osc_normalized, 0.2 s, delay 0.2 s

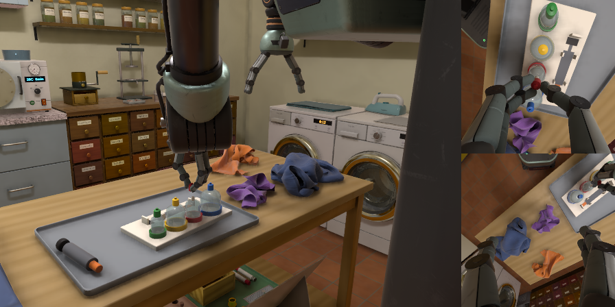R 643 -28 341, 0 0 -100, 0 100 0, 126, tips 0 -75 146, 12 74 147, -12 74 147. L 542 206 116, -1 0 -100, 66 75 0, 6, tips 0 11 145, 12 -14 148, -12 -9 145. Base. Camera -309 260 429, 95 -17 -27, -17 -99 2

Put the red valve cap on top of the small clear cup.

[0.000, 0.000, 0.000, 0.000, 0.000, 0.000, -1.00, 0.000, 0.000, 0.000, 0.000, 0.000, 0.000, 0.000, 0.000, 0.000, 0.003, 0.002, -0.007, 0.000, 0.000, 0.000, 1.00, 0.000, 0.008, 0.004, 0.000, -0.008, 0.005, 0.000, -0.007, 0.007, 0.000, 0.000, 0.000]
